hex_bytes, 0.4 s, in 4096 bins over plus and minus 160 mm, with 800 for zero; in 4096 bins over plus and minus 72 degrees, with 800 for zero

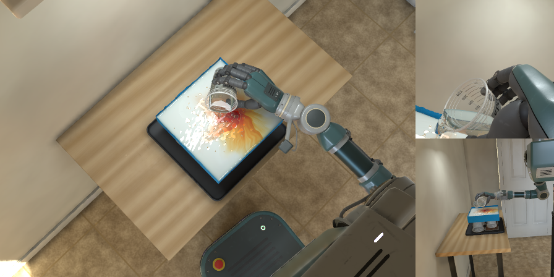R 50 1030 358, -80 56 22, -42 -78 47, 61, tips 15 8 125, 21 83 126, 4 83 125, -13 82 121, -27 80 109. Base. Camera 1224, 1 97 23, 100 -1 0

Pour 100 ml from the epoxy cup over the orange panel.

8007E48067E97E07C7851800800800800800800800800800800800800800800800800800800
